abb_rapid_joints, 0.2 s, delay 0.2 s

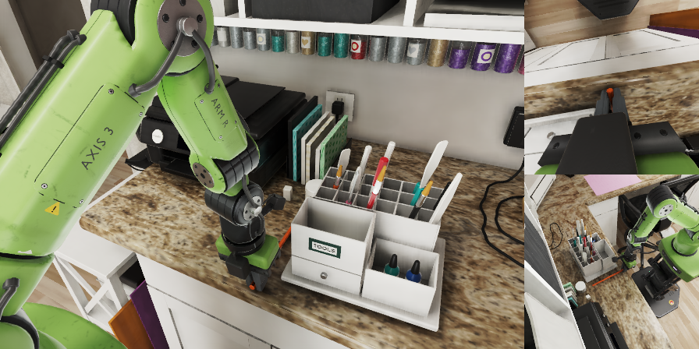R joints 12 46 -1 127 -3 -2 166, 375 -68 20, 17 0 -99, -3 100 0, 10. Torso joints 329. Camera 9 -318 553, 71 43 -56, 48 -87 -6
MoveAbsJ [12.3,45.6,-1.1,126.6,-3.2,-1.7,165.5], vmax, fine, tool0;
g_MoveTo 9.5;
Set_torso [329.4];

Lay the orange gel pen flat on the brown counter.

MoveAbsJ [12.4,46.9,-1.0,126.1,-3.3,-2.2,165.1], vmax, fine, tool0;
g_MoveTo 7.1;
